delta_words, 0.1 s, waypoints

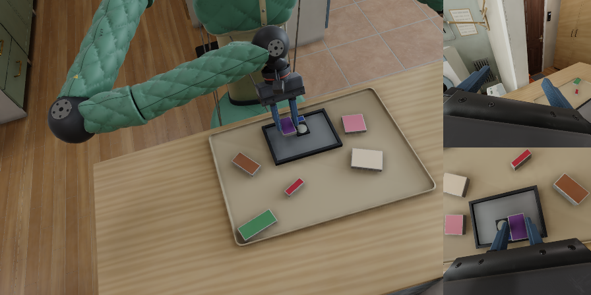R 41 781 554, 12 87 -48, -97 0 -24, 34. L 465 464 571, -19 7 -98, -91 36 20, 110. Camera 831, -14 84 53, 99 17 0

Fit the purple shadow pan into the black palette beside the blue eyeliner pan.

R down 3 close 5 L right 0 tipaway 0
